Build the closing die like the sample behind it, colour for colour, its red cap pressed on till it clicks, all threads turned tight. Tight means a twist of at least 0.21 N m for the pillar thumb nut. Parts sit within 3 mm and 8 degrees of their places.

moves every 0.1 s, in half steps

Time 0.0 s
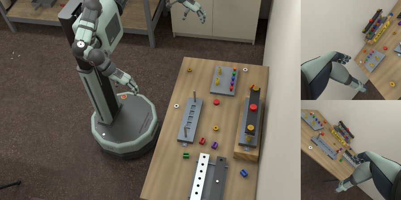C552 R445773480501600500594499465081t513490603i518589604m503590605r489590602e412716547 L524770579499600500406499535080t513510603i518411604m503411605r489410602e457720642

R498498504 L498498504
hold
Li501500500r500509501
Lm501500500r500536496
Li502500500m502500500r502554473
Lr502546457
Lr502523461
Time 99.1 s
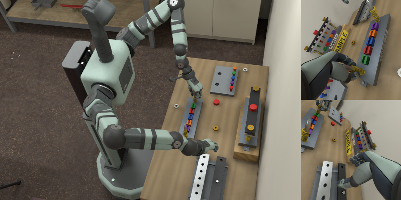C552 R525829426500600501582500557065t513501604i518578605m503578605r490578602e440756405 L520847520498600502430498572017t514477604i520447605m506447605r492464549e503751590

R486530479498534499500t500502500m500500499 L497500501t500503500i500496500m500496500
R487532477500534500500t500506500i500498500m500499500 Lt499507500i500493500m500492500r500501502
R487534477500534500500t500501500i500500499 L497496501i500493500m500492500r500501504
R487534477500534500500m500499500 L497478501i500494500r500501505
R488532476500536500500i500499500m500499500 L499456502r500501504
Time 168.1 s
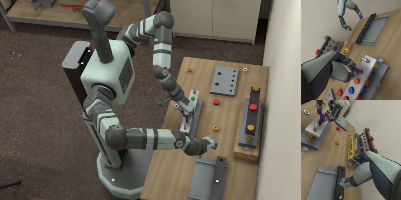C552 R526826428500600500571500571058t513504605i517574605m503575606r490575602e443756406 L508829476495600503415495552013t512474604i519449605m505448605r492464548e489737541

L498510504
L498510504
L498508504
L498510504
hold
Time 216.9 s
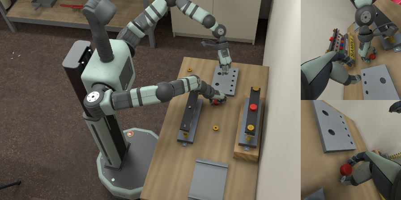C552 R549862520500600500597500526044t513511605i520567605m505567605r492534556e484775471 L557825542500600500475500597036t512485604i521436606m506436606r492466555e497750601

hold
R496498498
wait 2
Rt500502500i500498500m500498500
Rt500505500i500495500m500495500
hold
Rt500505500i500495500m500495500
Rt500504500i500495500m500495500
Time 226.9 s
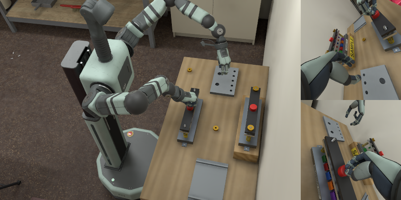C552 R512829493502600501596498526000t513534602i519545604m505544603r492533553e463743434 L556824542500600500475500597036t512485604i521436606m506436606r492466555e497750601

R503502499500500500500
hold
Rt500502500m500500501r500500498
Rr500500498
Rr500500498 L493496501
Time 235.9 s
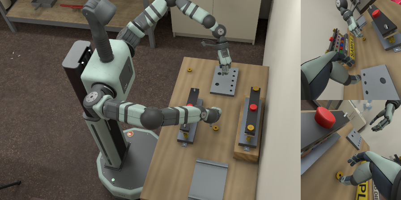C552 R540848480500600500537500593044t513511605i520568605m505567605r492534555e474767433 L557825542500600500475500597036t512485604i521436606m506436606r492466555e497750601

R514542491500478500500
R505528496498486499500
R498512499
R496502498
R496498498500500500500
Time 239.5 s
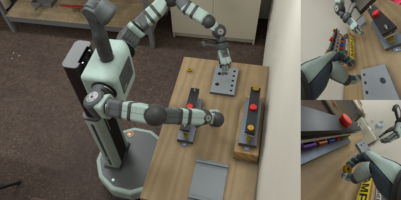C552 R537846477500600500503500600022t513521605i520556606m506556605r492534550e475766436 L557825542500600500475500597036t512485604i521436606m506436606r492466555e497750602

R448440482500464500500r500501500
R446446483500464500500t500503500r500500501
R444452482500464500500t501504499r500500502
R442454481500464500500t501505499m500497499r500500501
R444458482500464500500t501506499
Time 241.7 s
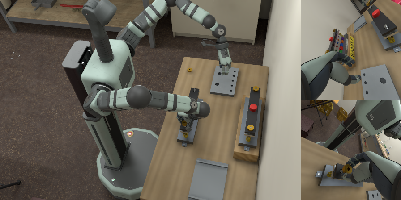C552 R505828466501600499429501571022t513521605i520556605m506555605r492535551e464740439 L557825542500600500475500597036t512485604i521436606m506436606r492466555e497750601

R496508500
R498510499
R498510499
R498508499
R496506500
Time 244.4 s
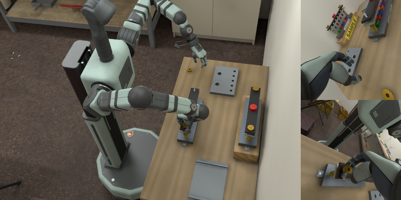C552 R504832466502600499429502571021t513521605i520555605m505555605r492535549e465742439 L529839570500600499430501572040t513487604i520434605m506435605r492466555e467774638

Rt500504499r500500501 L467518525502488501500e469650513
Rt500503499i500501500m501500500r500500502 L459526535501484503500e458624499
Rr500499503 L447540547502474501500e432602496
Ri500499500 L448548548502472501500e421570500
Rt500505499m500498499 L462542534502478501500e437528504
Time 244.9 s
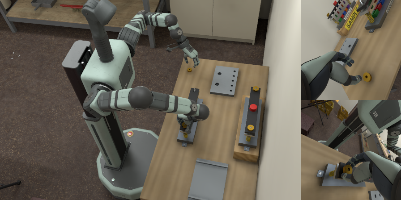C552 R504832466502600499429502571023t513520604i520556605m506555605r492534552e465743439 L518849580500600500418500557040t513487604i520434605m506435605r492466555e451808638

R498500499t500507499i500498499m500497499 L481528515500486500500e467504503
Rt500508498i500498499r500501499 L494514503500492500500
Rt500507499r500501498
L498498499
hold
Rr500500499
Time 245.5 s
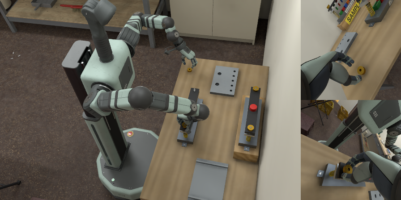C552 R504832466502600499429502571022t513521605i520555605m506555605r492535550e465743439 L515853582500600500414500551040t513487604i520434605m506435605r492466555e446809639

hold
hold
Rt500506499
hold
Rt500505499 L499498497
Ri499499500r500500501
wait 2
L499518497
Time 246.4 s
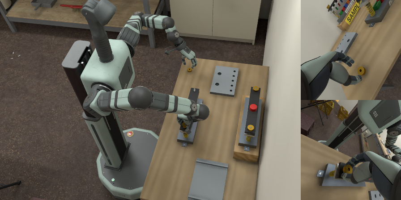C552 R504832466502600499429502571022t513521605i519555605m506555605r492535550e465743439 L516853582500600500414500551040t513487604i520434605m506435605r492466555e447809639

Rt501506499 L501538494
Rt501505499m499498500 L500542496
L498534499501500498500
Rt500505499 L498520499
Rm500498499
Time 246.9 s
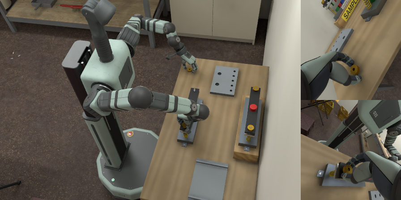C552 R504832466502600499429502571022t513521605i519555605m505555605r492535550e465743439 L516862581500600500414500551040t513487604i520434605m506435605r492466555e445812638

hold
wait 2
Lt500497500i500503500m500504500
Lt500495500i500507500m500505500
Lm500505500
Lt500496500m500505500
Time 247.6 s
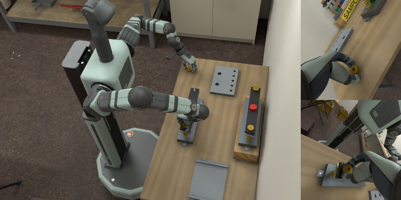C552 R504832466502600499429502571022t513521605i519555605m505555605r492535550e465743439 L516862581500600500414500551030t513483604i520440605m506439605r492466555e445812638

Lt500496500i500504500m500505500
Li500504500
Lt500496500
Li500501500m500503499
Lt500493498i500502499m500504498r500500498
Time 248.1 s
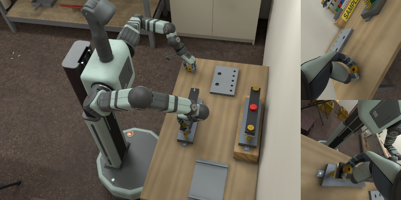C552 R504832466502600499429502571022t513521605i519555605m505555605r492535550e465743439 L516862581500600500414500551023t513479605i520444605m506444605r492466555e445812638

Lt500492498i500503499m499505498
L499488497500498500500t500492498i500504499m499505499r500500497
L503470490500492500500e528480503
L510460480500488500500t500492498m500506498r500500498e544466507
Rt499506499i500498500 L514464473500486500500r500500498
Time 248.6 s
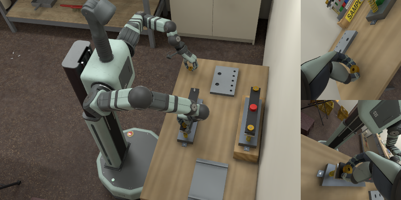C552 R504832466502600499429502571022t513521605i519555605m505555605r492535550e465743439 L518856578500600500411500545021t513478604i520445605m505445605r492466552e450808639

Rt499505499i500499500 L516468470500488500500m500505498r500500498
L516470470501488498500
L515470472501486498500t500493499r500500498
L516470470500486500500e583328471
Ri500498499 L516470465498486499500e580342445
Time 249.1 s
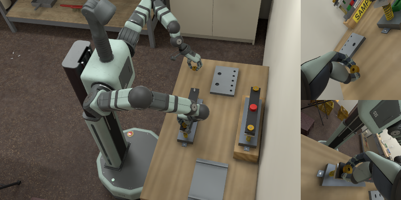C552 R504832466502600499429502571022t513521604i520555605m505555605r492535550e465743439 L523849570500600501406500534021t513478604i520445605m505445605r492466549e469776637

L513474457498488499500r500499498
L515472458500488500500t500494499i499502500m500504499r500499499
Ri500499500 L520462445498482499500t500495499i499501500
L523450426498474499500m500503499r500499501
Rt499507499i500498500m500497499 L516448412500470500500t500497499i500501500
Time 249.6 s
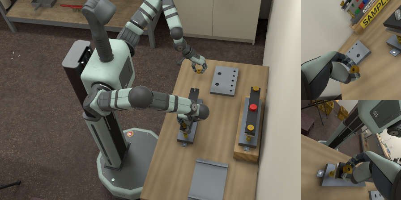C552 R504832466502600499429502571022t513521604i520555605m505555605r492535550e465742439 L529839555500600500401500516021t513478605i520445605m505445605r492465548e488747612

Rr500500499 L508448407500468500500m501502499r500500502
Rt499506499 L498448409498466499500t499498499i500501500r500500502
Rt500504499m500497499 L487450412498466499500t499497500r500501502
Ri499499499 L475456417500466500500t500495499m500503499
Rr500500501 L466462422500464500500t500493499i499502499
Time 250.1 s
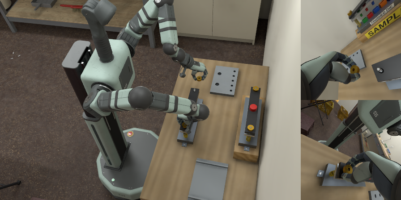C552 R504832466502600499429502571022t513521604i520555605m505555605r492535550e465742439 L526826531500600501401500483022t513479604i520445605m506444605r492466551e490730571

Rm500498499 L463472432500466500500t500494499i500501500r500499499
Ri500498500m500497499 L461486444500468500500t500495499
Rt500506499i500497500 L469500464498474499500t500496499i500501500
Rt500507499m500496499r500500499 L482510482498482499500t500497499
L492510494499490502500m500502499r500501501
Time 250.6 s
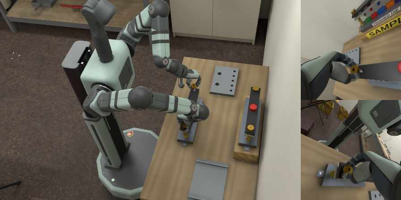C552 R504832466502600499429502571021t512521604i520555605m505555605r492535550e465742439 L519825519500600500408500460022t513479604i520445605m506444605r492465550e485728550

Rt500505499
Rt500504499i500499499m500497499 Lt501496499m500503499
Lt501494499i499502499m500504499
Rr500500501 Lt501493499r500499499
Ri500499500 Lt500492499i500503499m499504499r500499498
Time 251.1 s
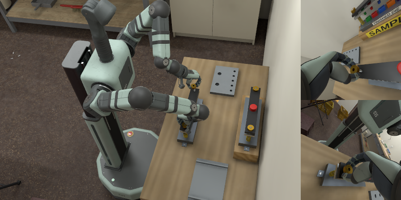C552 R504832466502600499429502571022t512521604i520555605m505555605r492535550e465742439 L519825519500600500409500460021t513479604i519445605m506444605r492465550e485729550

Rt501505499i500498500
Rt501506499 Lr500499498
Rr500500499 Lt500495499i499502500m500504499
Rt500505499i499498500 Lt500496499i499501500m500503499
Lt500497499r500501501
L498498504t500498499m500502499r500501502
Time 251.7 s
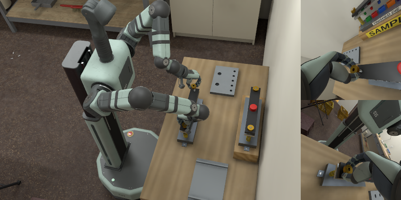C552 R504832466502600499429502571021t513521604i520555605m505555605r492535550e465742439 L519825519500600500408500460021t513479605i519444605m505444605r492464548e485729550

Rt501504499r500500501 Li500501500r500501503e507506504
Lr500501503
L497500501t500495499m500503499
Lt500492499i500503499m500504499r500500499
L499500502
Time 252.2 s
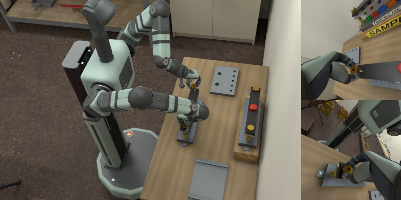C552 R504832466502600499429502571022t513521604i520555605m505555605r492535550e465742439 L519825520500600500409500460022t513479604i520444605m505444605r492466552e486729550

L501502503497500496500m500505499r500500498
L504506502t500494499m500504499r500499498
L502512501498500499500t500496499i500501500
L500514500t499497499m500503499r499500500
L497512501t499498499m500502499r500501502
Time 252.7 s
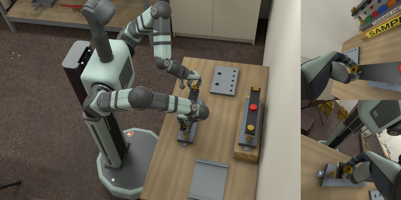C552 R504832466502600499429502571022t513521604i520555605m505555605r492535551e465742439 L520827520501600499409500460021t513479605i520445605m505444606r492465549e487731550

L497510501i499500500r500501503
L497508501t500498500
L497506501t500496500r500500502
Lt501492498i500502499m500503499
Lt501492498r500500499
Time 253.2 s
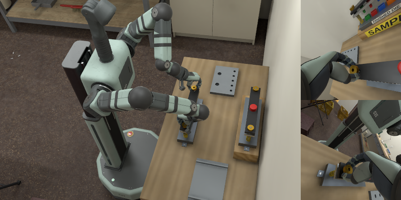C552 R504832466502600499429502571022t513521604i520555605m505555605r492535551e465742439 L520830520501600499409500460022t512479605i519444605m505444605r492466552e488732549

Lt500494499
Lm500505499r500500498
R497498501500504500500t500508499i500497499m500496499 L499498502500502500500t500491498i500504499m500506498r500499498
R497500501500510500500t500510498i500496499m500494498r500501498 L499502502500510500500t501486496i499506498m500508497
R498500499501516503500 L497506501502516501500i499506499m500508497r500499498
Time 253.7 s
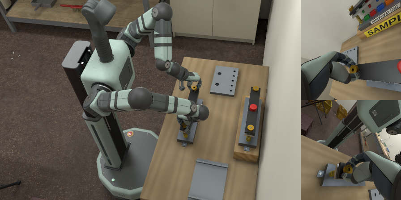C552 R504832466502600499432502573021t512522604i520554605m505555605r492535550e465743438 L520830520501600499407500463020t513478604i520445605m505444605r492465550e488732549

R498498499501518503500t501510498i499496499 L497508501502518501500t501486496m500509497r500499498
R500500500502530501500t502510498r500501498 L498506499502530501500
R497500501502560501500t503511497i499495498m500493497 L496502498500560500500
R497500501500584500500t502510498 L496500500500582500500e526504597
R497500501500588500500t502511497m500492497 L496498500498588499500
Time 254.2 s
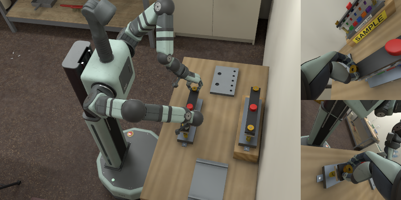C552 R504832466500600500471500596020t512522604i520554605m505556605r492537547e457745425 L520832520500600500400500507019t513477604i520445605m506444606r492464548e491732561

R498500499500586500500t502512497i499494498 L496498500498586499500
R498500499500584500500t502513497m499491497 L496498500501584498500
R496498498500582500500t502511497m499492497 L496498500501582498500
R496498498500554500500t502512497e472508476 L497498501501556498500
R498500499500520500500t502513497m500491497
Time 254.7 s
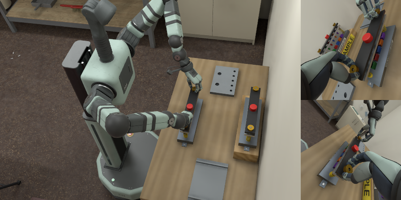C552 R504832466500600500541500591020t513523604i520554605m505555605r492537547e444747412 L519832520500600500429500571019t514477604i520445605m506444606r492464548e495741592

Rt502511498i499494499m500492497 L496498498500504500500
Rt502508498i499495499m500493497
Rt501509498i499494499m500492497
Rt501509498 Lt499488497i499507498r500500499
Rt501509498i499495499m500493498
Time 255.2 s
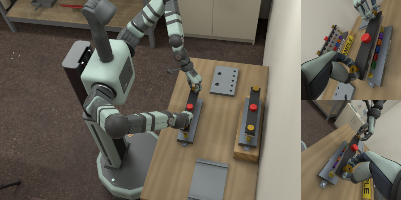C552 R505832466500600500542500591020t513522604i520555605m505555605r492537547e444747412 L519832520500600500430500572019t514477604i520445605m506444606r492464548e495742593

hold
R496500498500504500500t501512497i499494498m500492497 L496498500500504500500
R496500498500532500500t501513497i499493498 L496498500500534500500e496508521
R498500499500570500500 L496498500502572501500
R497498501498592499500m499491497 L495498502501594498500
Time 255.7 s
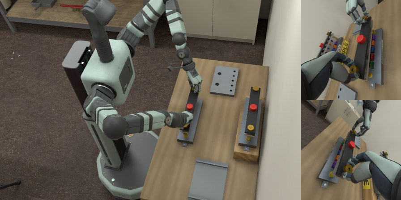C552 R505832466500600500557500582020t513523604i520555605m505555605r492537547e441746411 L519832519500600500445500583019t512477604i519446605m506444606r492464547e495743598

R497498501498598499500 L496498503498602499500
R500498500500594500500 L496498503500600500500
R500498500501586498500t501512497 L496498503501592498500
R499498502501582498500t501509498i499495499m500494498 L495498502500588500500
R499496502501582498500t500509498 L495498502500586500500
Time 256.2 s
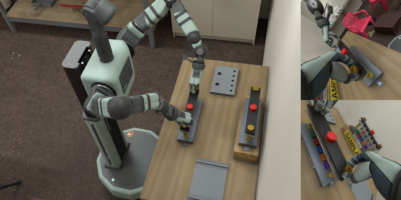C552 R505832466500600499600500502020t514522605i520554605m505555605r492537547e449735428 L519832520500600500540500592019t512477604i519446605m506445606r492464547e499746593

R498496504501584498500e556468623 L495498502500586500500t502487496i500505498
R498498504502590501500t500511497m500494497 L495498502500592500500
R499498502502596501500t502512497i499495498m500493497 L495498502500600500500
R497498501501600498500t503513496i499495498m500492496 L494498503501604498500
R496498503501602498500t504514496i499495498 L494498503501600498500
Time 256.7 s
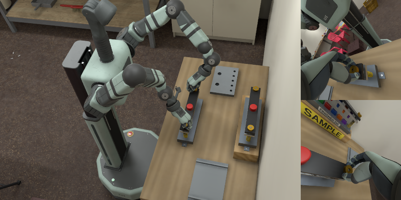C552 R505833466500600499567500425020t512522605i520553605m505555605r492537547e462731459 L519832520500600499597500526019t513478604i520447604m505445606r492464547e501743565

R496496503500602500500 L495496502502564501500
R496496503502596501500i499494498 L495496502502522501500i499503499
R495496504502564501500 L495498504500504500500
Lt499485496
R496498503
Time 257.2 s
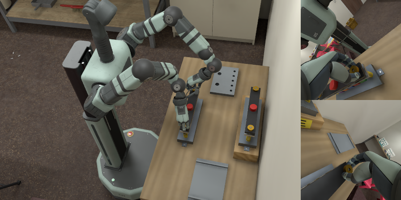C552 R505832466500600499507499400020t513523604i520555605m505556605r492537547e468736469 L519832520500600500600500497019t514478604i520447604m505446606r492464547e498742555

Rt501512497m500490496
hold
hold
R495498502t501507499i499496499m500495498 L496498500500496500500t499492498i500502499m500504498
R496498500502496501500t500501500i500499500m500499500 L497498501500494500500t500499500i500501500m500501500
R494498499t500499500i500501500m500501500 L498498499500494500500t500501500i500499500m500499500
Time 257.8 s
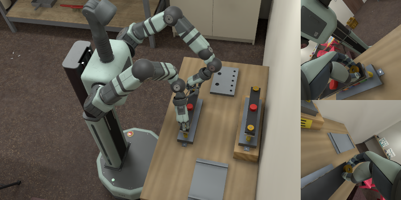C552 R505832466500600500508500400021t513522605i520555605m505556605r492537547e467736469 L519832520500600500600500499020t514479604i520447604m506445606r492464547e499742555

R492498498500494500500i500501500m500501500 L499498497500494500500
R494500499500492500500i500501500m500501500 L499498497500492500500t500501500i500499500m500499500
R496500498500482500500t500500499i500501500m500502500 L498498499500482500500t500501500i500499500
R498500499500448500500t500496500i500504500m500505500e487486473 L498500499500446500500t500505500i500495500m500496499
R498498499500412500500t499493500i500507500m500506500r500498503 L498500499500410500500t499506500i500491500m500491499r500501504
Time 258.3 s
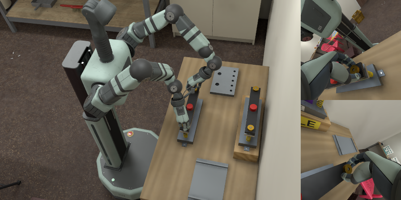C552 R504833465500600499529500404026t514519604i520558605m505559605r492537547e466734466 L519832520500600500598500521025t514481604i520444605m506443606r492464547e501743563

R500498500501396498500t498493500i500506500r500499504 L497498501500396500500t499504500i499490500m500491499e511520627
R500498500501396498500t499497500i500503500r500499504 L496496503500396500500i500495501m500495500r500501504
R498498499500402500500r500499505 L497498501500402500500m500499500r500501505
R499498497500408500500t500501500 L499498497498408499500i500501500m500501500
R500500496500414500500r500499504e456530367 L499498497498412499500i500501500r500501504
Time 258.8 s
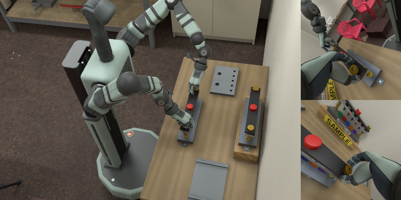C552 R505832466499600500595501468036t513514604i520563605m505563605r492534553e455730442 L519832520500600500540500591037t513485604i520436605m506435605r492466553e499747593

R497500496500418500500 L496498498500416500500
R496500498500416500500e447542394 L496498498500418500500
R498500499500410500500e454524433 L498498499500412500500e489496517
R499498502500402500500 L499498502500404500500
R499498502499404497500 L499498502498406499500
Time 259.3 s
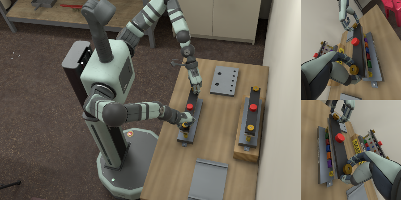C552 R505832466499600500587501549036t513515604i520563605m505563605r492534556e443739418 L519832520500600501459499591037t513485604i520436605m506436605r492466555e495745600

R498500499501410498500 L498498499498412499500
R498500499500414500500 L499500497500414500500
R497500501500416500500 L499500497500416500500
R496500503500418500500 L496500498500418500500
R496500503500414500500 L496498500497414501500
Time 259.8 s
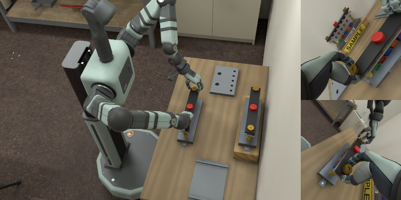C552 R505832466500600500524500597036t513515604i520563605m505563605r492534556e448743418 L519832520500600501406500533037t513485604i520436605m506436605r492466555e492732571

R496498503500408500500 L497500501497406501500
R497498505500402500500 L499500502500400500500e480508386
R497500505500398500500 L499500502500396500500
R497500505500394500500 L499502502500394500500
R497500505500394500500 L498502504500394500500e494534429
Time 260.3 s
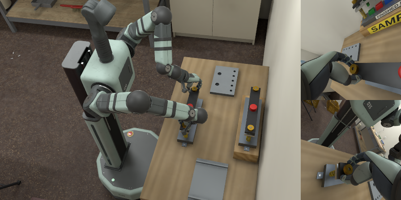C552 R505833466500600500435500576036t513515604i520563605m505563605r492534556e465743438 L519832520500600500419500442037t513485604i520436605m506436605r492466555e487734543

R495498504500422500500 L496500503498422499500e490522450
R496498503500466500500 L496498503498466499500
L496496503500494500500
L497498501
hold
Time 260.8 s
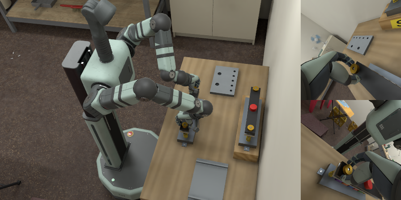C552 R504833466500600500413500549036t513515604i520563605m505563605r492534556e470743449 L519832520500600500444500417037t513485604i520436605m506436605r492466555e485736536

hold
hold
hold
hold
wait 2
R498498504
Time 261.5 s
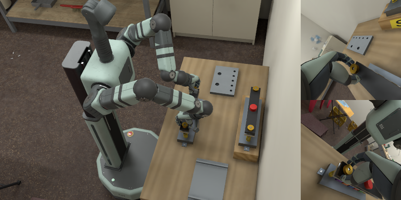C552 R504833466500600500413500549036t513515604i520563605m505563605r492534556e470743449 L519832520500600500443500418037t513485604i520436605m506436605r492466555e486736536

hold
hold
hold
Rt500504500i500496500m500496500 L497500501500502500500t500496500i500504500m500504500
R499500502500504500500t500505500i500495500m500495500 L499500502500504500500t500495500i500505500m500505500
Rt500505500i500495500 L498498504500504500500i500505500m500505500
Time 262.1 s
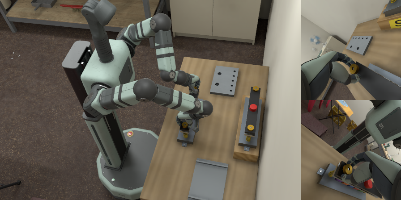C552 R505833466500600500414500551029t513518604i520560605m505560605r492534556e470743449 L519832520500600500442500419030t513482604i520440605m506439605r492466555e486736537

R499498502500504500500t500504500i500495500m500495500 L498498504500504500500t500496500i500505500m500505500
R498498504500506500500t500504500i500495500m500495500 L497498501500504500500t500496500i500505500m500505500
Rt500504500i500495500m500495500 L497498501500504500500i500501500m500505500
R496498503500504500500t500499500i500499500m500495500 L497500501500506500500t500496500m499500500
R497498501498506499500m500495500 L497500501500506500500t499500500i500502500m500501500
